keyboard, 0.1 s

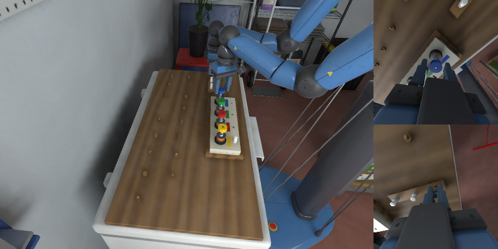R 148 598 1051, 0 100 0, 21 0 98, 13. L 161 529 785, 0 100 0, 91 0 41, 44. Base. Camera 654, 2 69 73, 100 -2 0

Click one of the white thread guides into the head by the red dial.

R> d1 r10 s3 x13 L> r9 s3 q1
